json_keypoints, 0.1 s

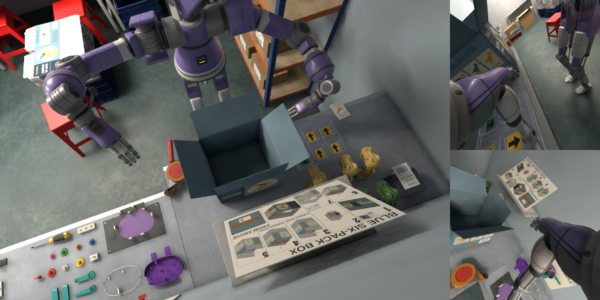R 470 -368 1314, 17 0 -99, 80 58 14, 96, tips 15 -36 106, 21 130 107, 4 130 109, -13 131 104. L 367 404 897, 0 0 -100, -6 100 0, 96, tips 15 37 106, 21 -130 107, 4 -130 108, -12 -131 105. Base. Camera 882 -61 2097, -35 3 -94, 29 95 -8
{"right": {"points": [449.4, -368.1, 1432.2, 423.4, -401.2, 1305.8, 516.7, -334.2, 1322.3], "thumb": [14.7, -36.3, 106.2], "index": [20.9, 129.6, 107.0], "middle": [3.6, 130.0, 108.6], "ring": [-12.8, 131.1, 104.4]}, "left": {"points": [366.9, 403.6, 1017.0, 363.7, 461.4, 897.0, 370.4, 345.6, 897.1], "thumb": [15.3, 36.6, 106.2], "index": [20.9, -129.9, 106.7], "middle": [3.8, -129.9, 108.4], "ring": [-12.3, -130.9, 104.5]}, "base": [0.0, 0.0, 0.000]}

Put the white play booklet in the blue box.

{"right": {"points": [447.9, -372.5, 1433.2, 421.5, -405.7, 1306.9, 515.2, -339.2, 1323.1], "thumb": [14.6, -35.9, 106.7], "index": [20.9, 130.1, 106.9], "middle": [3.4, 129.5, 108.4], "ring": [-13.0, 130.7, 103.8]}, "left": {"points": [366.9, 403.2, 1006.0, 363.7, 461.5, 886.2, 370.4, 345.7, 885.8], "thumb": [15.2, 36.8, 106.0], "middle": [3.6, -130.3, 108.2], "ring": [-12.5, -130.7, 104.8]}}
